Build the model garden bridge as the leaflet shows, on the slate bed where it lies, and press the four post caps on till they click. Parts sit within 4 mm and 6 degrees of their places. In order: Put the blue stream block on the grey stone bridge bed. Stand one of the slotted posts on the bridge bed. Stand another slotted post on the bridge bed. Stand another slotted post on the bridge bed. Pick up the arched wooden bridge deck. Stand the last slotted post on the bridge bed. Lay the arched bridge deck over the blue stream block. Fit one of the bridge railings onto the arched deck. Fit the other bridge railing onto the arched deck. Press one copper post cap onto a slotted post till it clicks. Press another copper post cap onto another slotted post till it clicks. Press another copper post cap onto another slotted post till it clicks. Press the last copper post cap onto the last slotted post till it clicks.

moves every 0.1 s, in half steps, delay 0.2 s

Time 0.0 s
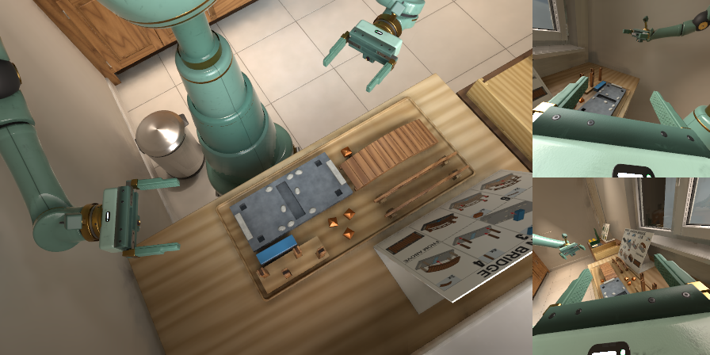C570 R440643285599507510510497401110e360610341 L524664367434507425425503566110e513612435

hold
R503498500
R508494496501502498500
R519486491502504497500
R532476484502506497500e508496489
R545468479504508495500e510494483
R557458473506510492500e518494479
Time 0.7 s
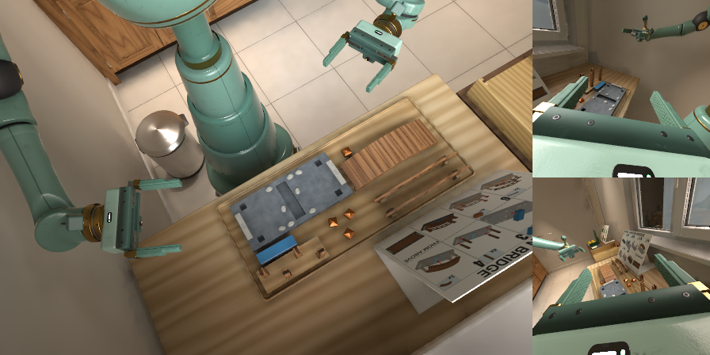C570 R442642284599506509509498400110e361610340 L524664367434507425425503566110e514612435

R567448467510512490500e524494478
R575436466514514488500e526492475
R582428466518514486500e529488471
R588420465523516485500e533486469
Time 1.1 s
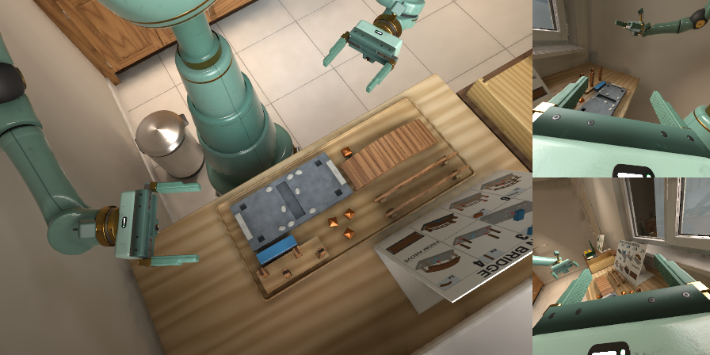C570 R455633278600500502502503400110e365609336 L524664367434507425425503566110e514611434

R589416466528518486500e534482468
R591414470533516485500e535478466
R592414476541516485500e539476464
R592420483546516489500e539472464
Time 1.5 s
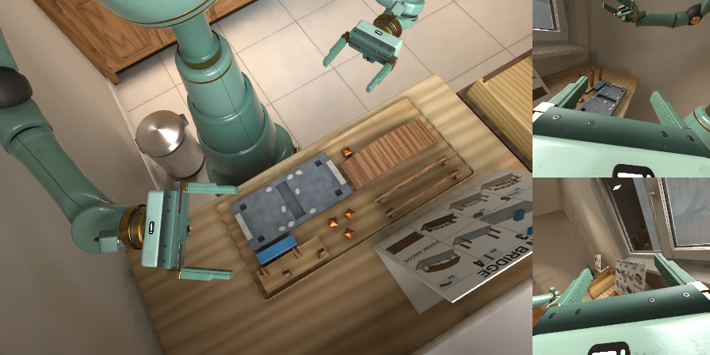C570 R474616271599490490492520402110e372605329 L524664367434507425425503566110e514611434

R590428492549516491500e539466464
R583442502554514495500e539462464
R579456511557514500500
R571472518557514507500
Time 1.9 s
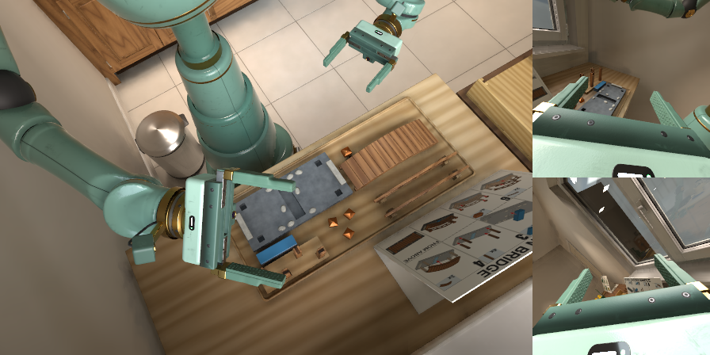C570 R494599267596488474484552416110e381599321 L524664367434507425425503566110e514612435

R561484525553514512500
R549496528549516518500 L499498502
R533502527539520524500
R511502516526522532500
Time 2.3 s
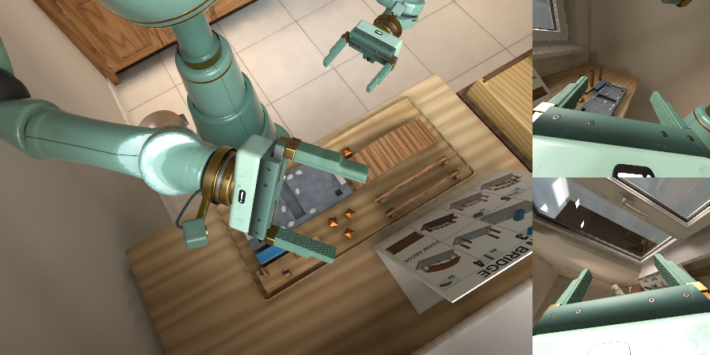C570 R510592270593505462474581447110e390588313 L524664367434507425425503566110e514611434

R488494499512520538500
R469484485497514545500e513452479
R455478480489508552500e506462485
R449472485487498555500e502464487
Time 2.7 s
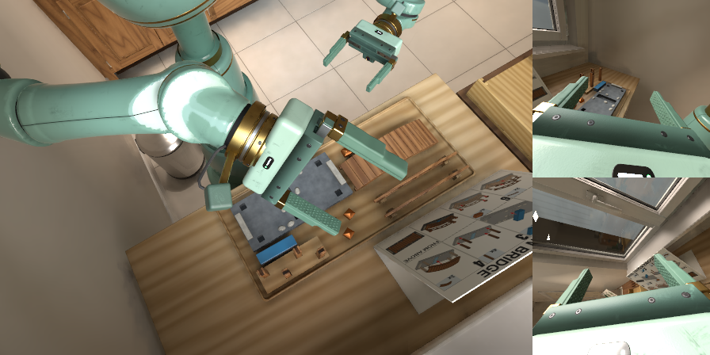C570 R513592273581534452449581470110e396577308 L524664367434507425425503566110e513612435

R449470492485490554500e499464487
R448472499486484552500e498468489
R451472506489480549500e499474492
R456472510490478544500e500474493
